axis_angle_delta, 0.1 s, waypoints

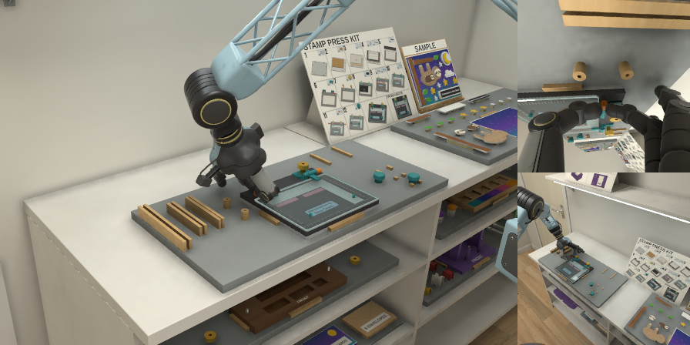R 669 381 903, 24 -45 -86, 95 29 11, 4, tips 0 -14 158, 30 95 176, 0 13 161, -30 95 177. Base. Camera -283 802 1439, 83 -37 -43, -39 -92 3

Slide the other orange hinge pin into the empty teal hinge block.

position: 0.0 0.0 0.0; gripper: 0.1; thumb: 0.0 0.1 -0.1; index: 0.0 0.0 0.0; middle: 0.0 -0.3 -0.2; ring: 0.0 0.1 -0.1
base: 0.0 0.0 0.0
